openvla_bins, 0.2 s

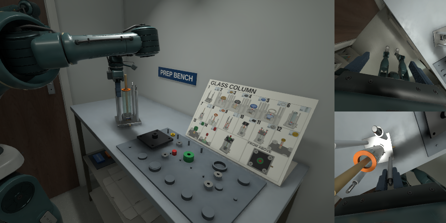R -244 -87 861, -2 93 36, 38 34 -86, 14. L -616 -260 836, -3 93 36, 97 12 -22, 110. Base. Camera 412, 3 -93 -36

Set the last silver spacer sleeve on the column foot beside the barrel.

128 136 131 128 128 128 1 128 128 128 128 128 128 255 128 128 128
